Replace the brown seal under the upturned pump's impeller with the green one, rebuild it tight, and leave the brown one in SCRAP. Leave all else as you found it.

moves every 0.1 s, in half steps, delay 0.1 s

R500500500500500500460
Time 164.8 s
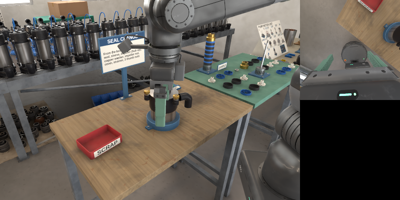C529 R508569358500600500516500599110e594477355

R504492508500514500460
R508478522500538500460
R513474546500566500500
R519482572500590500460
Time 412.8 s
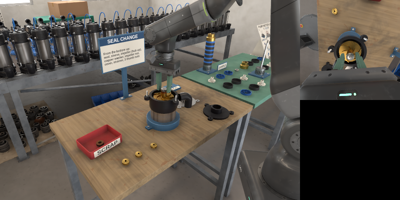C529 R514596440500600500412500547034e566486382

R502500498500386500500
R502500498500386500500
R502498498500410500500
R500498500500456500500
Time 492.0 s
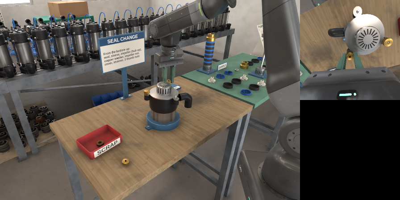C529 R520595456500600500409500459023e565489391

hold
hold
R502500498500546500500
R502500498500592500500
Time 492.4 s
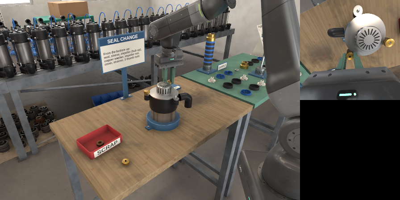C529 R520596456500600500409500459022e565489391

R502500496500612500500
R502500496500614500500
R502500496500614500500
R502500496500614500500
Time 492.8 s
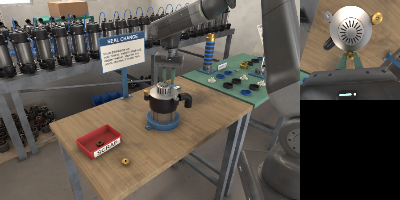C529 R520596456500600500406500533022e565489391

R502500494500614500500
R502500494500614500500
R500500494500614500500
R500500494500614500500
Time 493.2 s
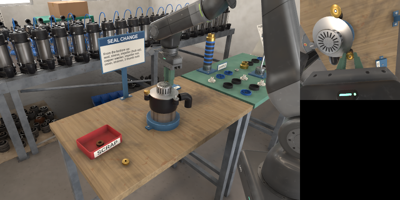C529 R521596456500600500462500592022e565489391

R500500494500616500500
R500500494500616500500
R498500494500614500500
R498500494500614500500
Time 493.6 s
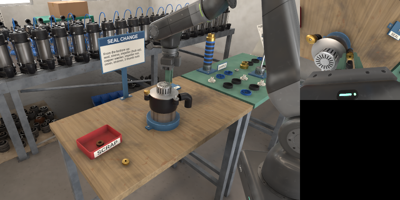C529 R521596456500600500544500590022e565489391

R498498496500614500500
R498498496500614500500
R498498496500614500500
R498498496500614500500
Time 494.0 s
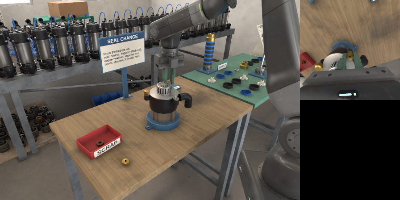C529 R520596456500600500596500527022e565489391

R498498496500614500500
R498498498500614500500
R498498498500614500500
R498498498500614500500
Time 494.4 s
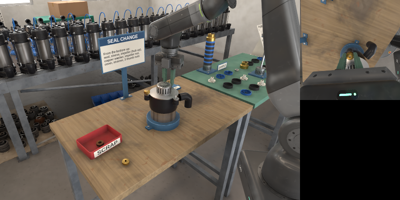C529 R520596456500600500584500446022e565489391

R498498498500614500500
R498498498500614500500
R500498500500614500500
R500498500500608500500
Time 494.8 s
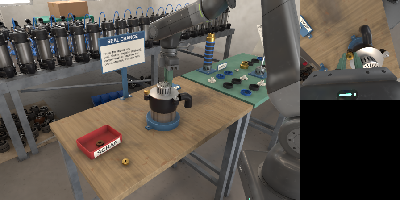C529 R520596456500600500515500401022e565489391

R500498498500568500500
R500498498500524500500
R500498498500504500500
hold
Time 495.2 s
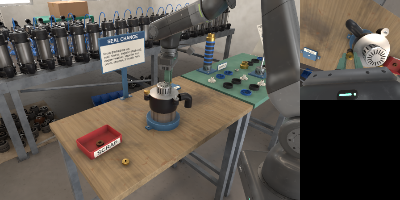C529 R520597456500600500465500406022e565489391

R500498498500500500511
hold
hold
hold
R500500498500492500500
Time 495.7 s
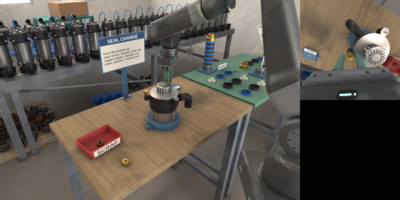C529 R520596456500600500464500407033e565489391

R502500498500454500500
R502498498500410500500
R502498496500390500500
R502498496500386500500
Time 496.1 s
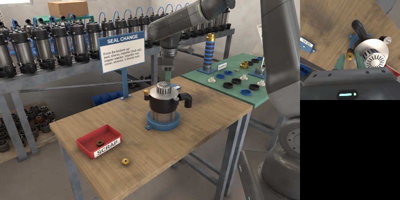C529 R520597456500600500497500400033e565489391

R502498498500386500500
R502498498500386500500
R502498498500386500500
R500498498500386500500
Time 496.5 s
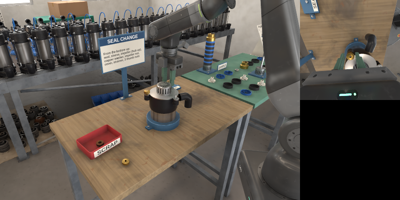C529 R520597456500600500573500431033e565489391

R500498498500386500500
R502500498500386500500
R502498498500386500500
R502498498500386500500
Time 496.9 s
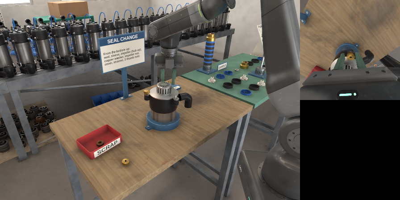C529 R520597456500600500600500509033e565489391

R502498496500386500500
R502498496500386500500
R500498498500386500500
R500498498500386500500
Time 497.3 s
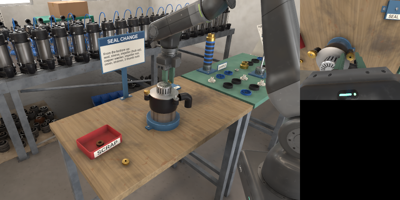C529 R520597456500600500559500580033e565489391

R502500498500386500500
R502498498500384500500
R502498498500386500500
R502498498500386500500
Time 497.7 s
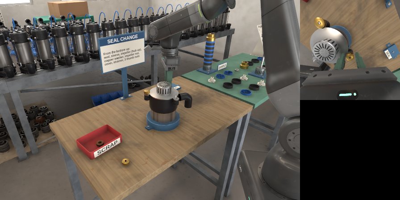C529 R520597456500600500479500598033e565489391

R502498496500386500500
R502498496500386502500
R500498498500386502500
R502498498502386500500
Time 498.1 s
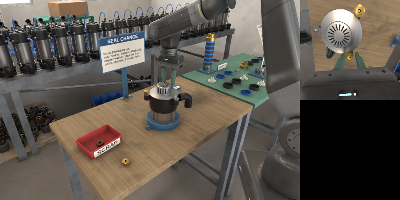C529 R520597456500600500413500549033e565489391

R502498498502386500500
R502498498500392500500
R500498498500432500500
hold
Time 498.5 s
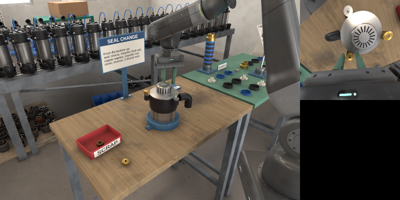C529 R520596456500600500405500469033e565489391

R502498498500496500500
hold
hold
R500500498500502500467
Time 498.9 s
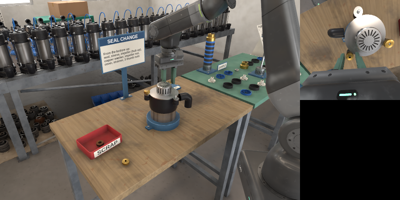C529 R520596456500600500409500459033e565489391

hold
hold
hold
R500498496
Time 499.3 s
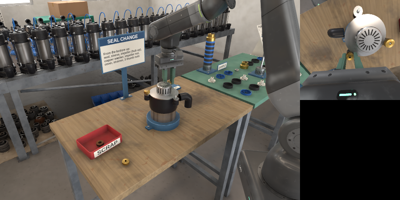C529 R520597456501600500409500459022e565489391

hold
R500498496500506502500
R500498496500546502500
R500498496500590500500
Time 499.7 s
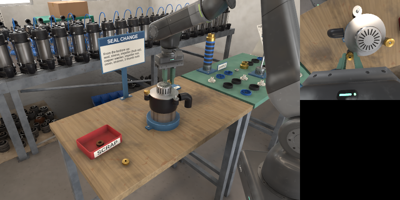C529 R520597456500600500407500464022e565489391

R500498496500610500500
R500498496500614502500
R500498496500616500500
R500498496500616500500
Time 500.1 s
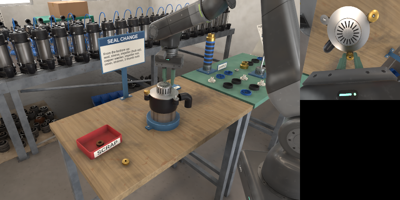C529 R520597456500600500409500542022e565489391

R500498496500616500500
R500498496500616500500
R500498496500616500500
R500498496500616500500
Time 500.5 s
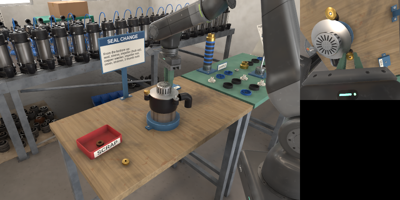C529 R520597456500600500471500596022e565489391

R500498496500616500500
R500498496500616500500
R500498496500616500500
R500498496500616500500
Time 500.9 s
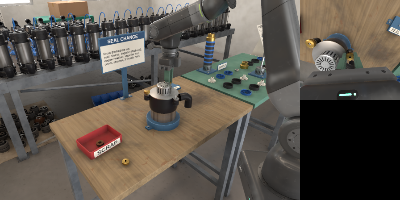C529 R520597456500600500553500585022e565489391

R500498496500614500500
R500498496500614500500
R500498496500616500500
R500498496500616500500
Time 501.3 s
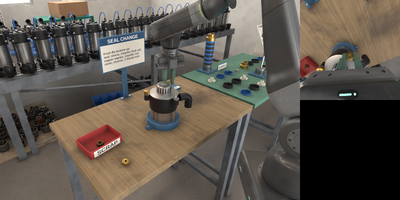C529 R520597456500600500598500517022e565489391

R500498496500616500500
R500498496500616500500
R500498496500616500500
R500498496500616500500
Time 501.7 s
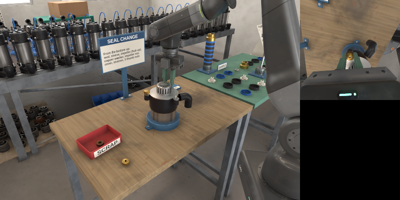C529 R520597456500600500578500437022e565489391

R500498496500616500500
R500498496500616500500
R500498496500616500500
R500498496500608502500
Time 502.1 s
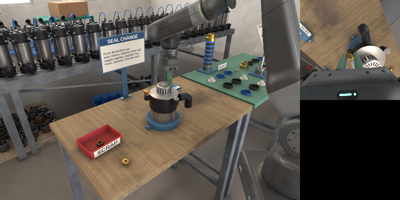C529 R520597456500600500505500400022e565489391

R500498496500568502500
R500498496500526500500
hold
hold
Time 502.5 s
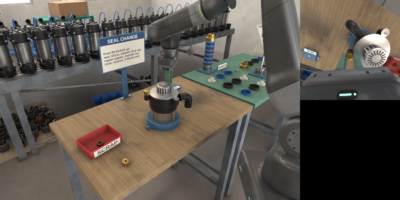C529 R520597456500600500465500406022e565489391

R500498498
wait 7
R500498498500500500511
hold
hold
hold
hold
hold
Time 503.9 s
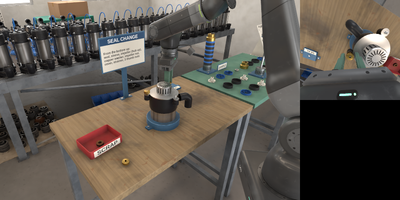C529 R520597456500600500465500406033e565489391

hold
R502498498500470500500
R502498496500426500500
R502498496500396500500
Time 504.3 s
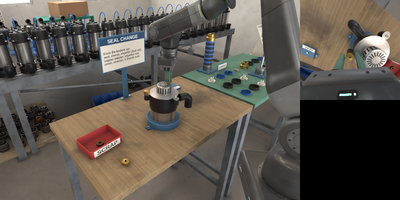C529 R520597456500600500480500402033e565489391

R500498496500388500500
R500498498500386500500
R502498498500386500500
R502498498500386500500
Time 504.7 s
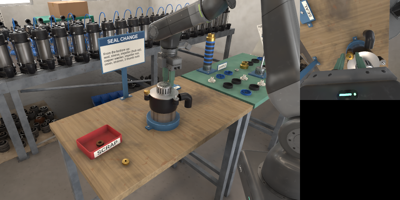C529 R520597456500600500558500419033e565489391

R502498498500386500500
R500498498500386500500
R502500498500386500500
R502500498500384500500
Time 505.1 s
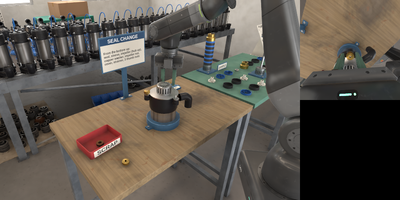C529 R520597456500600500599500490033e565489391

R502498498500384500500
R500498498500386500500
R500498498500386500500
R502498498500386500500
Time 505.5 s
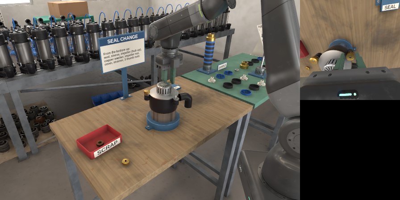C529 R520597456500600500573500568033e565489391

R502498498500386500500
R502498498502386500500
R500498498502386500500
R500498496500386500500
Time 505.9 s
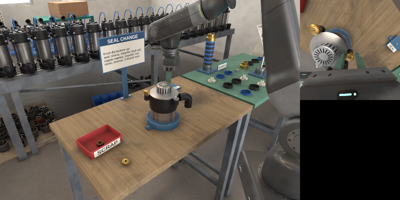C529 R520597456500600500498500600033e565489391

R502498498500386500500
R502498498500386500500
R502498498500386500500
R500498498500386500500
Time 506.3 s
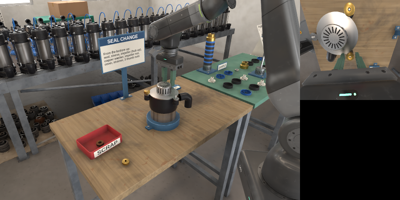C529 R520597456500600500424500565033e565489391

R502500498500386500500
R502500498500386500500
R502498498500386500500
R500498498500414502500
